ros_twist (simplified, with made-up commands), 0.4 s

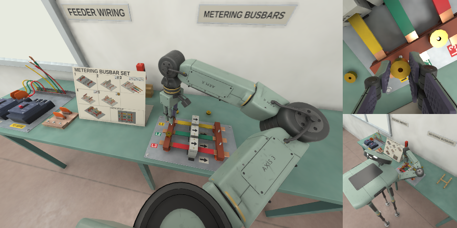R 601 93 111, 1 0 -100, -86 51 0, 26. Base. Head 12 45. Camera 236 17 502, 69 15 -71, 21 -98 0

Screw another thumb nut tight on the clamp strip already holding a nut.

twist: {linear: {x: 0.000, y: 0.001, z: -0.051}, angular: {x: 0.00, y: 0.00, z: 0.00}}
gripper: {position: 0.020}
cmd_vel: {linear: {x: 0.000, y: 0.000}, angular: {z: 0.000}}
head: {pan: 0.00, tilt: 0.00}
